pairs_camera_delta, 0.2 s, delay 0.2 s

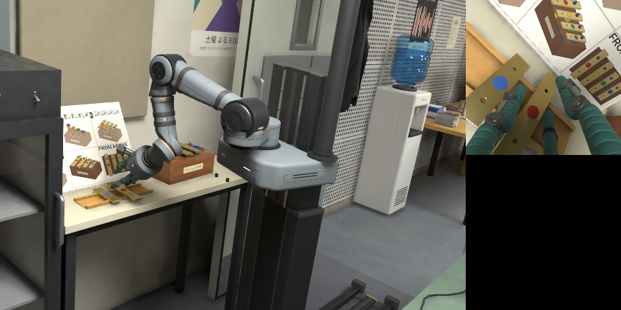R -391 86 1705, -65 37 67, -37 -92 15, 51. Base. Camera 690, 12 -95 -30

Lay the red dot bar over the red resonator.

position x=+11 y=+18 z=+12 | base forward=+0 left=+0 turn_left=+0.0
